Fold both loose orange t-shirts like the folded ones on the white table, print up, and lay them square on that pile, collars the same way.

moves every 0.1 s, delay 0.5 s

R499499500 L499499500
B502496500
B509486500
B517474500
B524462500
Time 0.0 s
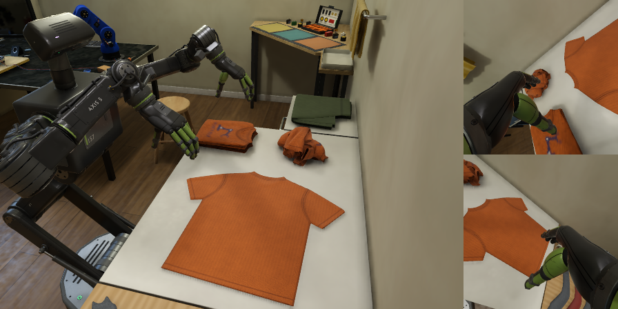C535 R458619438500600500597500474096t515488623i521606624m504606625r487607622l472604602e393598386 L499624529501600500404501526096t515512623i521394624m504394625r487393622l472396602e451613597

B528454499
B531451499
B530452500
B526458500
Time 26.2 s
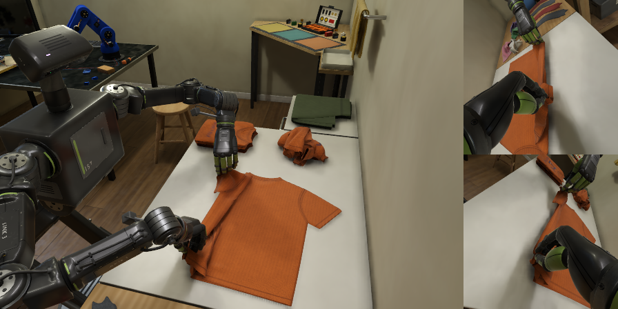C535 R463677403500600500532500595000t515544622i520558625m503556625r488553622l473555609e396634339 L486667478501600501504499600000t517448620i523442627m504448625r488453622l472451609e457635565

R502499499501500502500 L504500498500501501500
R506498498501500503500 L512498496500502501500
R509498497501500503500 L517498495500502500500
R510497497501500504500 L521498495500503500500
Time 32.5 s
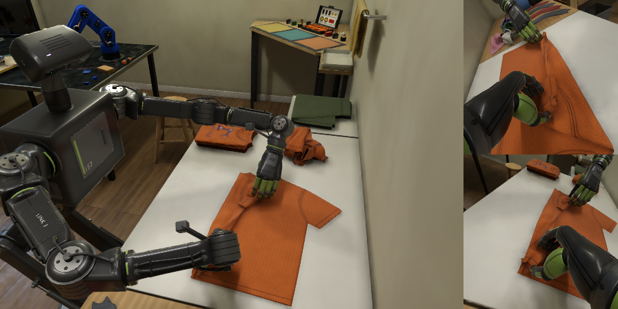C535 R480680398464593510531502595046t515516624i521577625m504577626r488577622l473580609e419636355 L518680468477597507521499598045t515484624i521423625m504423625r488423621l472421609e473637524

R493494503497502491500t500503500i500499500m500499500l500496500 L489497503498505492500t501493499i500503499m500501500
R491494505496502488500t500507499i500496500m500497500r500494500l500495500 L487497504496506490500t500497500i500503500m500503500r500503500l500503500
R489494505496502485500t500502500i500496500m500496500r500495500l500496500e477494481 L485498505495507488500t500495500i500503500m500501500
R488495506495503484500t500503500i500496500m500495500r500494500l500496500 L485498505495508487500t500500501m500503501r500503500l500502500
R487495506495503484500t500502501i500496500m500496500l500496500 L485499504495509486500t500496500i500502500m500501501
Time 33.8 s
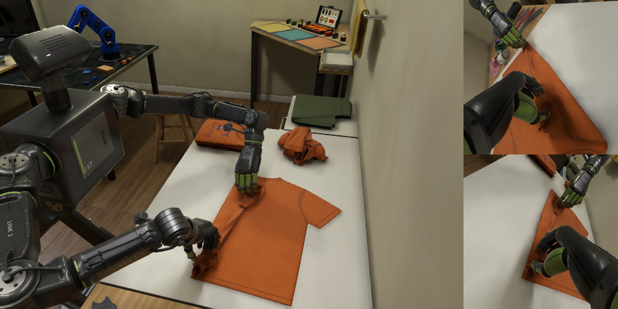C535 R472677401506600498539499592027t515526624i521568625m504568625r488567622l472569609e399633340 L508680471512599494542500591036t515478624i521428625m504427625r488427621l472425609e465642548

R498507501 L499506501e498500503
R499507500500500500500i500501500 L499506500
R499506500 L500505500
R499504500 L499504500
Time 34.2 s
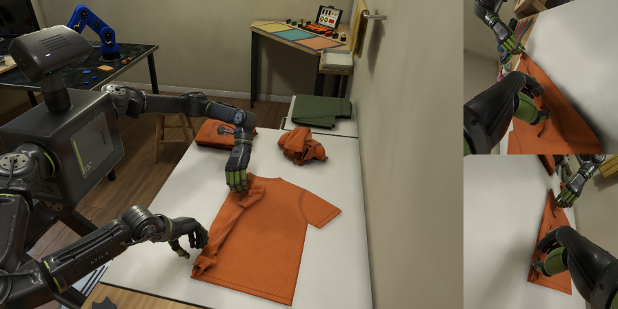C535 R467679404530595491543495590021t515531624i521566625m504567625r488567622l472569609e387634336 L503681473525595480553504584036t515479624i521428625m504427625r488427621l472425609e459646557

R500503500 L499503500
R502502499 L501501499
R503500498 L504500498
R506499497 L507499496
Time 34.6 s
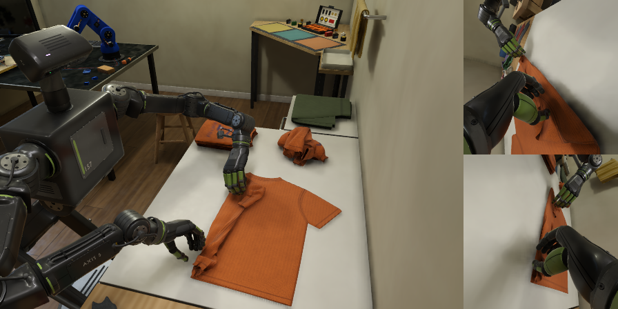C535 R466682404537592489544493590023t515528625i521567625m504566625r488567622l472569609e385635336 L503684473528593475557505582036t515479624i521428625m504427625r488427621l472425609e458647559

R509499496 L509499494
R510499494 L511499493
R511499494 L512499493
R512499493 L513498492
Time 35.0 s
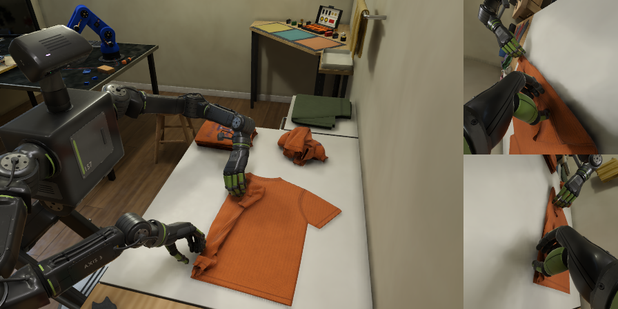C535 R467684404537592489544493590024t515528625i521567625m504566625r488567622l472569609e385636336 L503686473528593475557505582036t515479624i521428625m504427625r488427621l472425609e458648558

R512499493 L513499492
R512499493 L513499491
R511500494 L513499492
R507500496
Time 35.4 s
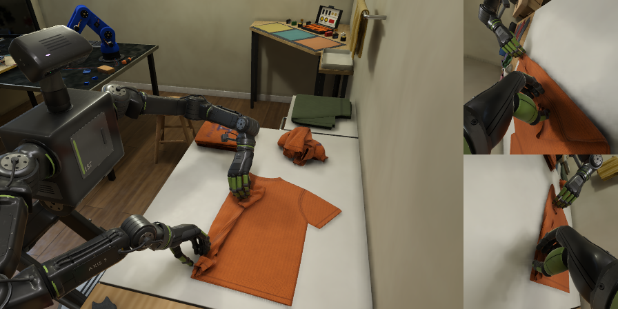C535 R470684402536592489544493590024t515528625i521567625m504566625r488567622l472569609e387636336 L507686470528593475557505582036t515479624i521428625m504427625r488427621l472425609e460648554

L501499499
hold
hold
hold
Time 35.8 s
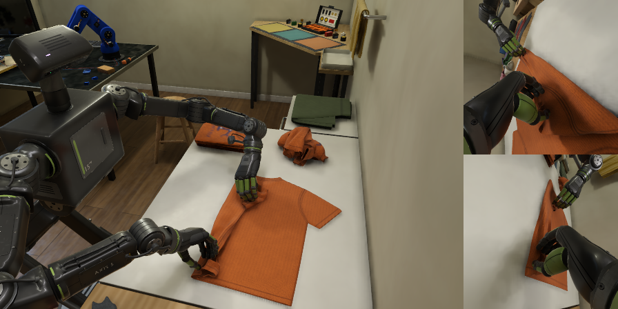C535 R476684399537592489544493590024t515528625i521567625m504566625r488567622l472569609e389636337 L513686467528593475557505582036t515479624i521428625m504427625r488427621l472425609e463648548

L500499500
R500498500 L501499500
R500497500e502496500 L502498499
R502496499 L504498497
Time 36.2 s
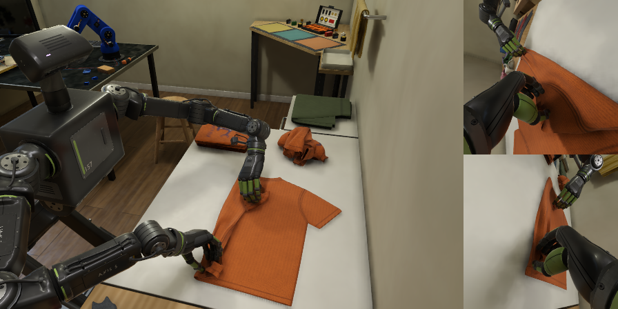C535 R478684398537592489544493590024t515528625i521567625m504566625r488567622l472569609e390637337 L515686465528593475557505582036t515479624i521428625m504427625r488427621l472425609e464648546

R504497497 L506498496
R508498495 L509499495
R513499493 L511499494
R516500492 L511499493
